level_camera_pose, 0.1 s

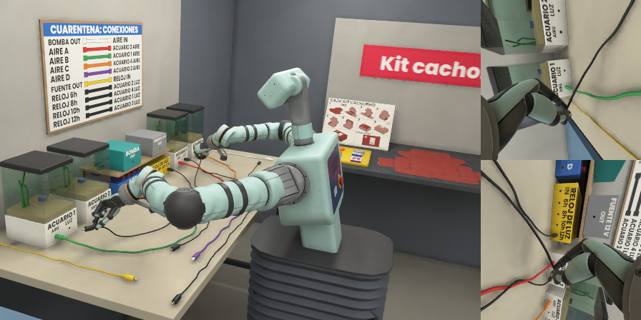R -134 589 1855, -3 71 70, -100 0 -4, 0, tips 13 32 104, 15 46 106, 6 37 55. L -376 590 1154, -45 72 -53, 76 0 -65, 0, tips 13 -32 104, 14 -46 105, 6 -37 54. Base. Camera 1501, 2 30 95, 100 -7 0
R466647714497571570400500496000t500500500i500500500m500500500 L406647539455572447576500435000t500500500i500500500m500500500 B500500500

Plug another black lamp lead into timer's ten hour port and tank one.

R464649712486572568402500481000t501509497i501491497m500501498 L405649541447572455565500424000t500493498i501507498m500500499
